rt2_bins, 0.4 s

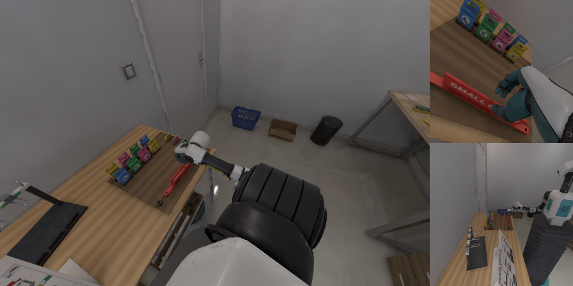R 438 -360 110, 4 0 -100, 99 9 4, 20, tips 15 29 125, 24 64 125, 6 64 126, -10 40 66, -21 39 59. Base. Head -56 46. Camera 36 -72 732, 39 -57 -72, -82 -57 0

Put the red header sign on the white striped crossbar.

0 128 127 106 128 128 128 202 128 128 128 128 128 128 128 128 128 128 128 128 128 128 128 128 128 128 128 128
